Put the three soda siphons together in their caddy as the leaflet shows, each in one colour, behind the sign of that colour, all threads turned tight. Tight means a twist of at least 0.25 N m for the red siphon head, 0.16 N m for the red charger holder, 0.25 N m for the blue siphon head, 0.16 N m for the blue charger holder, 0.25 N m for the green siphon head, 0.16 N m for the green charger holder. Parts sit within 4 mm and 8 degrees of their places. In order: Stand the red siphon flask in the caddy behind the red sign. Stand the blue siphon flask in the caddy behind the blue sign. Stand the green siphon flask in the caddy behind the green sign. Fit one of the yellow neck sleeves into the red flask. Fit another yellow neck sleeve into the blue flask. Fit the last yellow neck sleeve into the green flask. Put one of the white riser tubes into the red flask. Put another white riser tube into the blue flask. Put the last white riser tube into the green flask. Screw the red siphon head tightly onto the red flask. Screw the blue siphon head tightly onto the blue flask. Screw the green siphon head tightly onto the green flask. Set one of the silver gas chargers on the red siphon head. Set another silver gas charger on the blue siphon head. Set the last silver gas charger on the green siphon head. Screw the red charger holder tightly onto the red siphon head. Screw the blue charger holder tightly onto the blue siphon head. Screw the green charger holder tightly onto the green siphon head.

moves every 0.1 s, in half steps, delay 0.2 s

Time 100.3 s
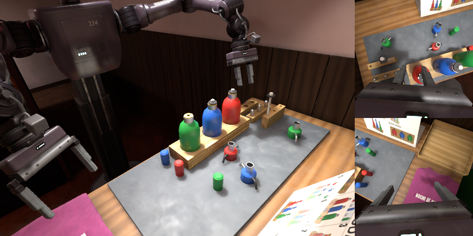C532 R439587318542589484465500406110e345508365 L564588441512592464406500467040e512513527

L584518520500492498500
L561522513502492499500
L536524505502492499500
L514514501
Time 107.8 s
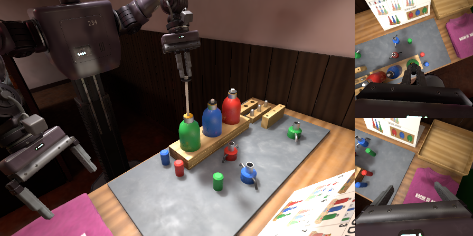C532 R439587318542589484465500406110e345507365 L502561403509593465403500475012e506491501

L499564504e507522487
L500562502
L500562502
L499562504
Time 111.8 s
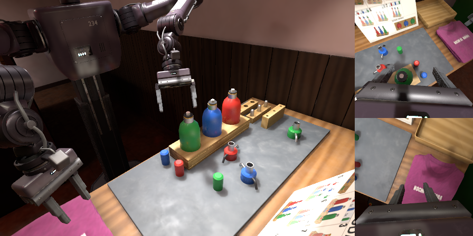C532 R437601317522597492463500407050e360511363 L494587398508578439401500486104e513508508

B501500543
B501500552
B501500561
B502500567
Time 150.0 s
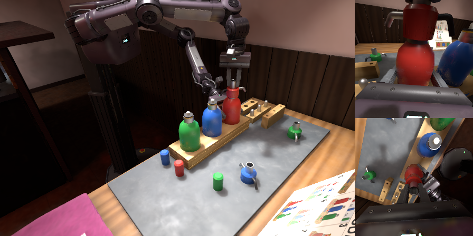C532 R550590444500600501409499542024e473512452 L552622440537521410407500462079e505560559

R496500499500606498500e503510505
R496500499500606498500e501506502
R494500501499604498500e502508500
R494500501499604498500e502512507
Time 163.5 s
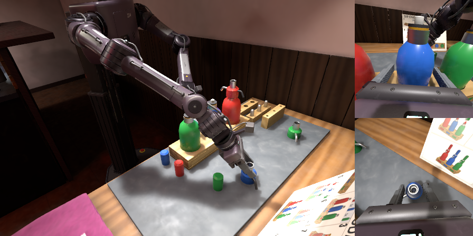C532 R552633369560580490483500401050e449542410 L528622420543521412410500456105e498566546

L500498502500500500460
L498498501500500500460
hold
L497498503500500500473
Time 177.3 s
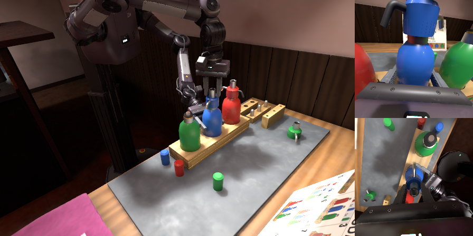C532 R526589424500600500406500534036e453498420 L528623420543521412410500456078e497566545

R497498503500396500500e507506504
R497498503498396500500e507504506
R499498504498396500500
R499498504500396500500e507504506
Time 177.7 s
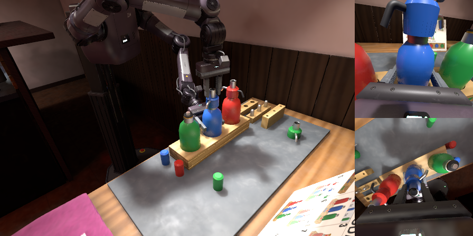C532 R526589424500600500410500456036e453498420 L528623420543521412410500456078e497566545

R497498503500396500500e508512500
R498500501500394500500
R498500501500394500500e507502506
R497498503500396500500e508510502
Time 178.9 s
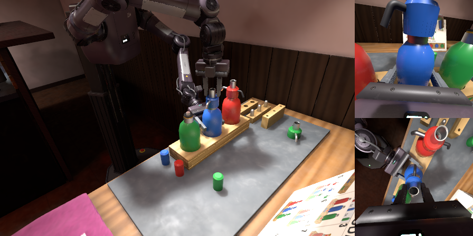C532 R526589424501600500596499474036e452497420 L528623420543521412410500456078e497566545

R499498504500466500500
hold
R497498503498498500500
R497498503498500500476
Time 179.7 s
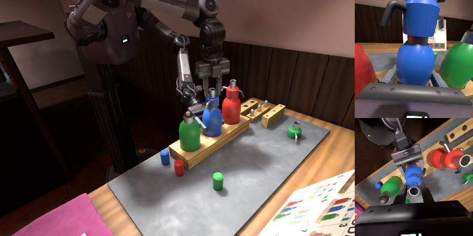C532 R526589424501600500597500522036e452495422 L528623420543521412410500456078e497566545

hold
R498498501500500500500
hold
hold
R497498503500544500500
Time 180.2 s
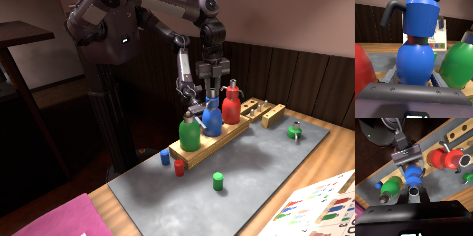C532 R526589424500600500597500522024e453495422 L528623420543521412410500456078e497566545

R497498503500588500500
R497498503500602500500
R498498501500602498500
R498498501500604498500
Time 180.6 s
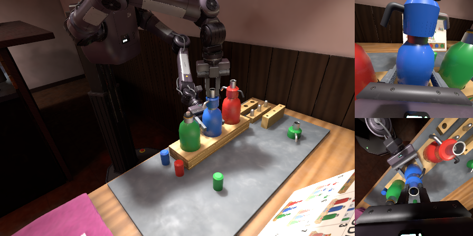C532 R526589424500600499599500489024e453497421 L528623420543521412410500456078e497566545

R500498502500604498500
R500498502500602498500
R500498502500602498500e507506504
R500498502499604498500e506496508
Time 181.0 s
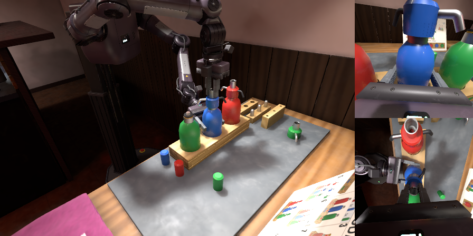C532 R526589424500600500562500422024e453502418 L528623420543521412410500456078e497566545

R499498504499604498500
R500498502499602498500e505504503
R500498500499602498500
R500498502499602498500e507500506
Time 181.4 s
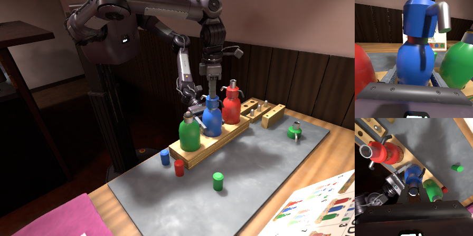C532 R526589424499600500498500400024e453504417 L528623420543521412410500456078e497566545

R500498500498604500500e506498508
R500498500498604500500e506500508
R500498500496602499500
R498498501496602499500e505502505
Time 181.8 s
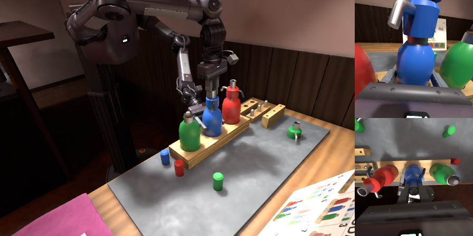C532 R526589424500600501421500439024e453503417 L528622420543521412410500456078e497566545

R498498500498604500500e504496507
R498498500498604500500e507502506
R498498500498604500500e505500505
R498498501498602500500
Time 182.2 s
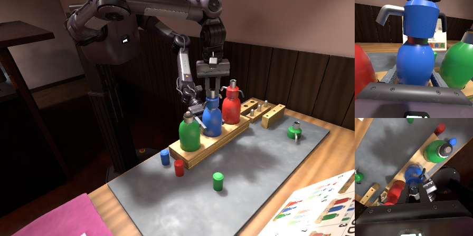C532 R526589424500600501401500513024e453503417 L528622420543521412410500456078e497566545

R498498501498602501500e508502508
R498498501498604501500e508498510
R496498501498604500500e507502506
R496498501498602500500e507504506
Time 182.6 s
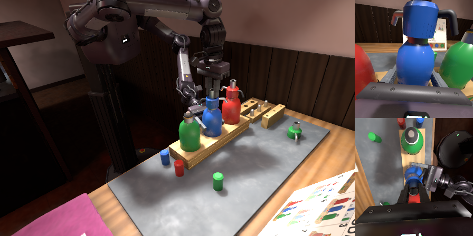C532 R526590424500600501432500574024e453503417 L528622420543521412410500456078e497566545

R496498501498602500500e508500508
R498498501500604502500
R498498501500600502500e510504509
R496498501498582500500
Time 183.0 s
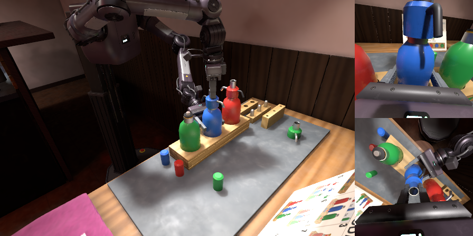C532 R526590424501600500515499599024e453503417 L528622420543521412410500456078e497566545

R495498503498562500512
R498498501500534500500
R498498501500510500500
hold
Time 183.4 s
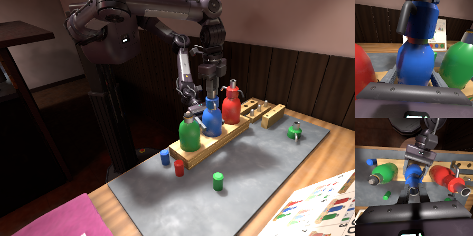C532 R526590424501600500571500571024e453505416 L528622420543521412410500456078e497566545

hold
hold
R497498503500492500500
R497498503500456500500
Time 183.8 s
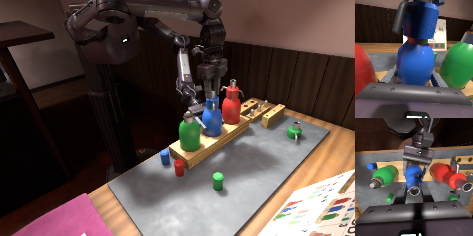C532 R526590424500600500574500567036e453505416 L528623420543521412410500456078e497566545

R499498504498416500500e508484516
R499498504498398500500
R497498503500396500500
R497498503500396500500e507478520
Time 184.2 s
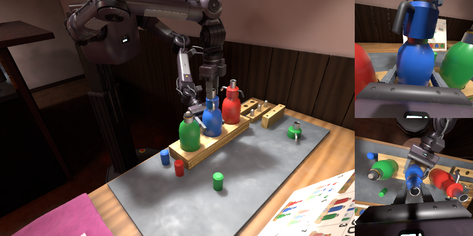C532 R526590424500600500547500588036e453503417 L528623420543521412410500456078e497566545

R498498501500396500500e508484518
R497496503498396500500
R499498504498396500500e509504506
R500498502500396500500e510512502
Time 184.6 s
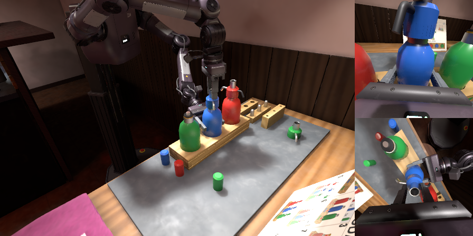C532 R526590424500600500469500595036e453498420 L528623420543521412410500456078e497566545

R498500501500396500500
R497498503498396500500e507504506
R497496503498396500500
R497498503500396500500e509506506
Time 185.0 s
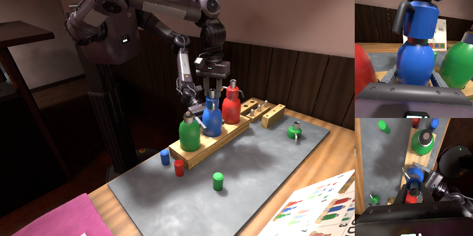C532 R526590424500600500410500544036e453498420 L528623420543521412410500456078e497566545

R497498503500396500500e510510502
R498500501500396500500
R498498501498394500500e509504506
R497498503498394500500e508512502
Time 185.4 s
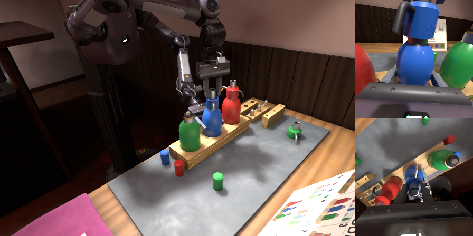C532 R526590424500600500403500476036e453498420 L528623420543521412410500456078e497566545

R497500503500396500500
R500498502500396500500e508502508
R497496503500396500500e506510501
R497498503500396500500
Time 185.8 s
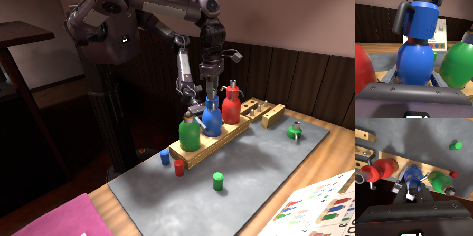C532 R526590424500600500460500409036e453498420 L528623420543521412410500456078e497566545

R498498501498396500500e508502508
R497498503498396500500e509506504
R497500503500394500500e507506504
R498498501500394500500e509506506
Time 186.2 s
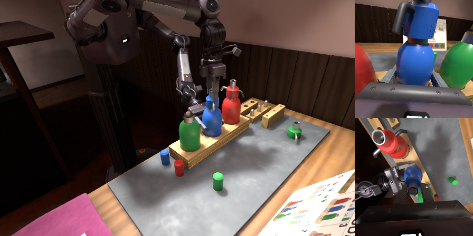C532 R526590424500600500538500407036e453498420 L528623420543521412410500456078e497566545

R498498501500396500500e509506506
R497498503500396500500e508500508
R497498503498400500500
R499498504498416500500
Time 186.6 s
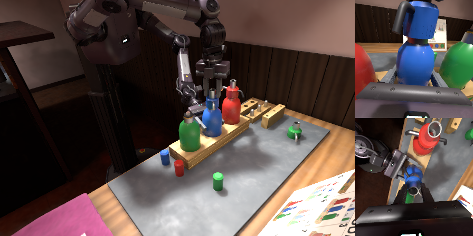C532 R526590424500600500593500463036e453498420 L528623420543521412410500456078e497566545

R498498501500438500500
R497498503500466502500
hold
R497498503500498500500
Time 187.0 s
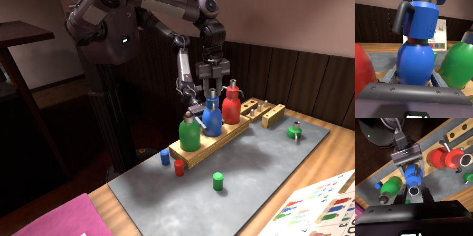C532 R526590424501600500596499526036e452495422 L528623420543521412410500456078e497566545

R498498501500500500477
hold
hold
hold
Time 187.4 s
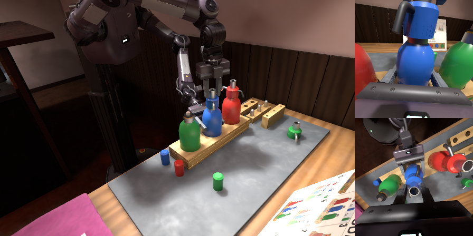C532 R526590424500600500595500531036e453495422 L528623420543521412410500456078e497566545

hold
R497498503
hold
hold
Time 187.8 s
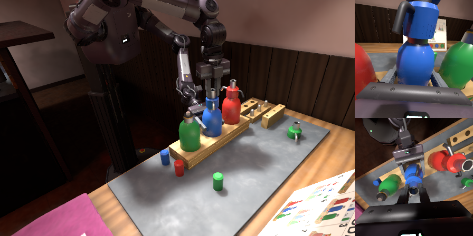C532 R526590424500600500595500531024e453495422 L528623420543521412410500456078e497566545

hold
R497498503500544500500
R497498503500590500500
R497498503500604498500
R497498503500604498500
R499498504500604498500
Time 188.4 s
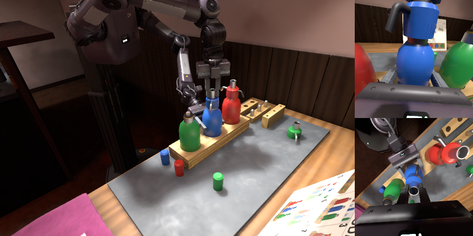C532 R526590424500600500600500498024e453497421 L528623420543521412410500456078e497566545

R499498504500604498500
R500498502500604498500
R500498502500604498500e504512499
R500500502499604498500e507502506
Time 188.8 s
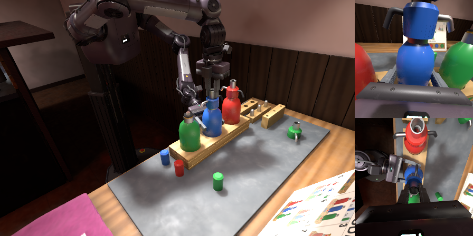C532 R526590424500600500568500427024e453502418 L528623420543521412410500456078e497566546

R501500502499604498500e507502506
R502500500499604498500e507502506
R500500500499604498500
R500500500499604498500e505504503
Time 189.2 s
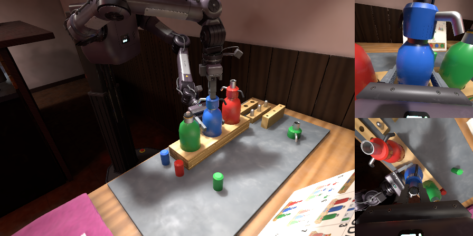C532 R526590424499600500494500400024e453503418 L528623420543521412410500456078e497566545

R500500500498606500500
R500500500498606500500e507502506
R498500500496604499500e505500505
R498500500496604499500e505502505
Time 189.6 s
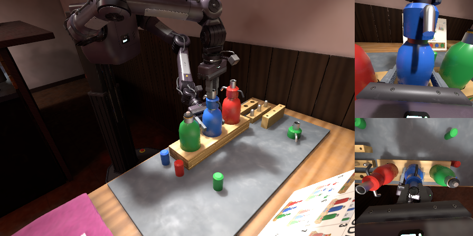C532 R526590424500600501424500435024e453504417 L528622420543522412410500456078e497566545

R498500500498604500500e507504506
R499500498498604500500e507502506
R498500500498606500500e506498508
R496500499498606500500
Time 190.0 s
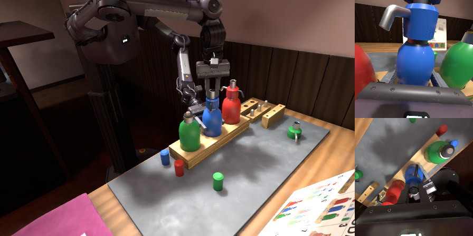C532 R526590424500600501400500509024e453504417 L528622420543521412410500456078e497566545

R496500499498604501500e507506506
R496500499498604501500e508502508
R496500501498604501500e510500511
R496500501498604500500e508500508
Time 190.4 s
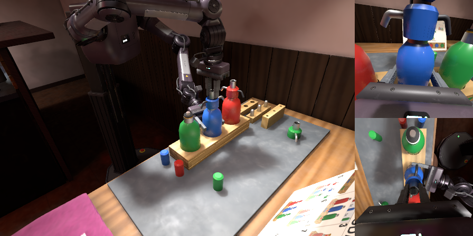C532 R526590424500600501438500578024e453504417 L528622420543521412410501456078e497566545

R496500501500604500500e507502506
R496500499500606500500
R496500501500602500500e511506507
R496500501500584500500
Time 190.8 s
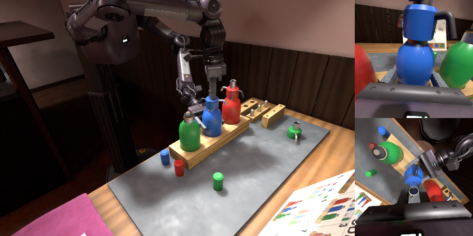C532 R526590424501600500513500599024e453504417 L528622420543521412410500456078e497566545

R495500503498562500512
R497498503500534500500
R498498501500512500500
hold
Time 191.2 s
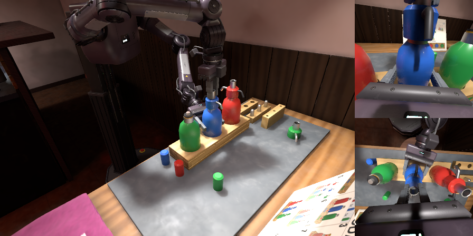C532 R526590424501600500566500575024e453505416 L528622420543521412410500456078e497566545

hold
hold
R499498504500492500533
R497500503500454500500
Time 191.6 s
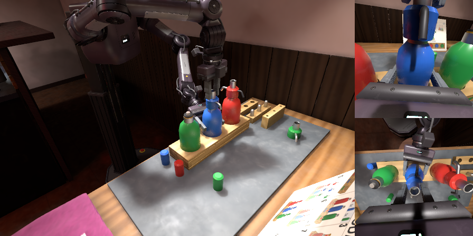C532 R526590424500600500574500568036e453505416 L528623420543521412410500456078e497566545

R497500503500414500500e506482516
R497498503498398500500
R500496502498394500500
R498498501500394500500
